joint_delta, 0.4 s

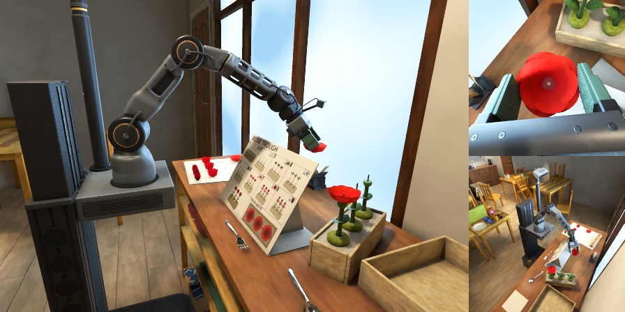R joints 11 33 89 -41 27 -121, 653 -168 279, 51 -40 -76, -62 -79 0, 73. Torso joints 577. Base. Camera 91 -939 500, 32 90 -28, 94 -33 0

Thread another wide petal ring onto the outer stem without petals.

R610586374641484289490
